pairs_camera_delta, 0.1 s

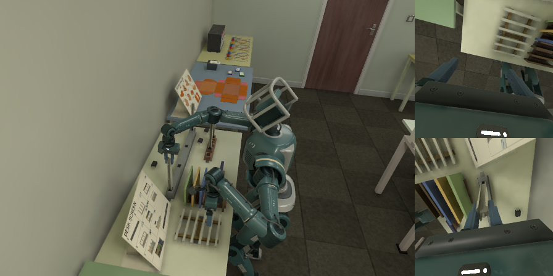R -212 131 1638, -5 81 58, -99 -13 10, 21. L 16 319 1256, -5 81 58, 15 -57 81, 110. Base. Camera 1342, 5 -81 -58

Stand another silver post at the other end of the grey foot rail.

R: position x=+0 y=+4 z=+3 rotation rx=+0.0 ry=-0.1 rz=+0.1 grip=-20 | L: position x=+0 y=+0 z=+0
